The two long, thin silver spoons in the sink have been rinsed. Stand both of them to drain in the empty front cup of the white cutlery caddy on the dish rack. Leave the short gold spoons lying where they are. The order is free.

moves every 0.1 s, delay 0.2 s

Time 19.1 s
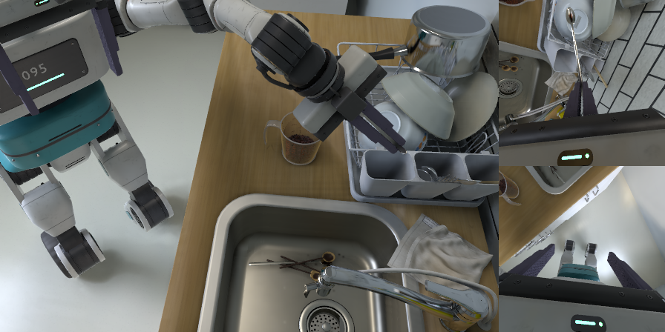C553 R433613372500600500422500438128e364573380 L563625359578563495555437555005e481609426

L525470507465479485500
L522482506468483486500
L517495505473487488500
L511512505481491491500
L506526506489495495500
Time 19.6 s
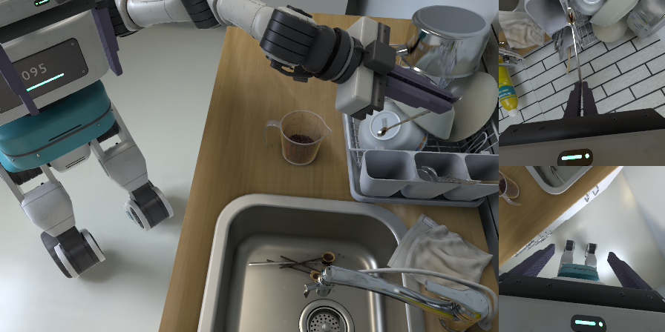C553 R433613372500600500422500438128e364573380 L576610363593537498512478597005e484609429

L502537506495498498500
L499542507
L498542507
L498539506
L498534506
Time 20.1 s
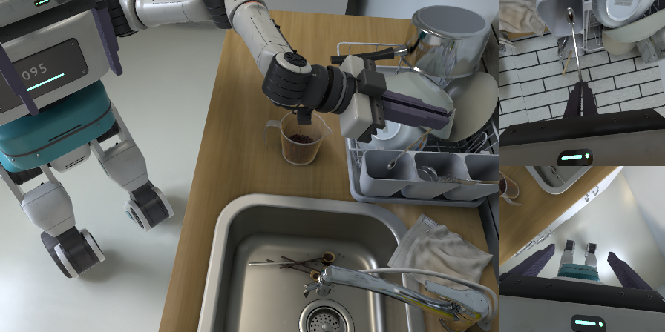C553 R433613372500600500422500438128e364573380 L578627366595530498504492600005e493617439

L499529505
L499522503
L499517503
L500511502
L500507501
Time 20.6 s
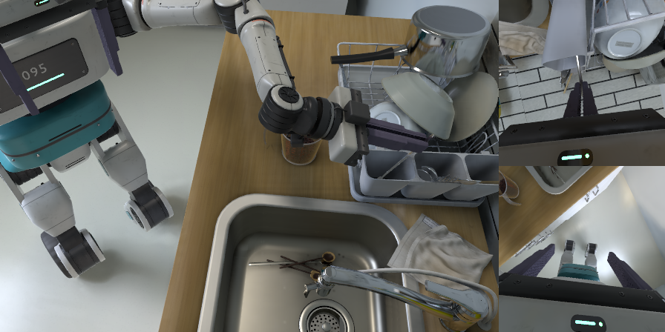C553 R433613372500600500422500438128e364573380 L577643369595531499504492600005e496622443

hold
hold
hold
L500500500500500500515
hold
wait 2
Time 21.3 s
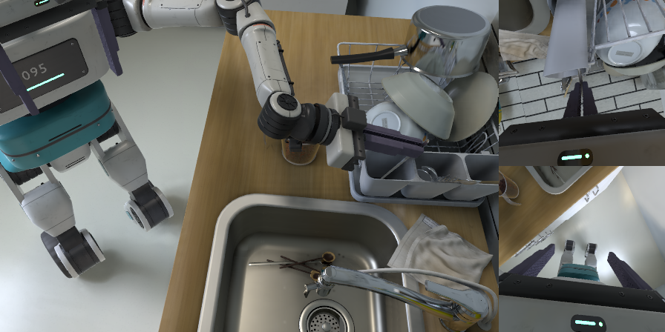C553 R433613372500600500422500438128e364573380 L577645369595531499504492600005e496623443

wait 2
L499499500
L496497500
L490493500
L483489500
L478486499503501502500
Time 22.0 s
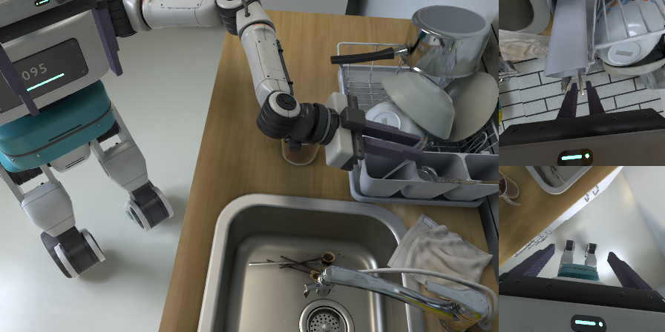C553 R433613372500600500422500438128e364573380 L576644369595531499504492600020e496622444

L475484498509503504500
L474486495517507507500
L477490492525511511500
L480495490530514514500
L481499490534518516500
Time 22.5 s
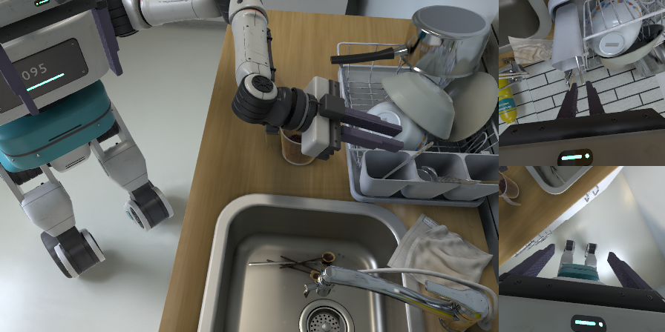C553 R433613372500600500422500438128e364573380 L563637368592538498513474596020e494615443

L480502489535522517500
L478503489534525517500
L476506489532527516500
L474509489530529516500
L473512489529531517500
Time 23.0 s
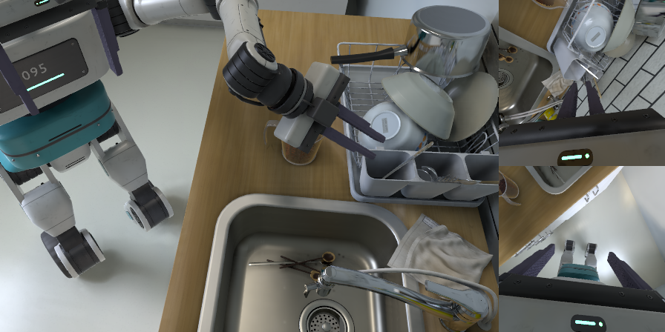C553 R433613372500600500422500438128e364573380 L552637362575566498558435550020e487609435

L471515489527532517500
L469519489524534516500
L467522490522536516500
L466524490519537516500
L465527490517538517500
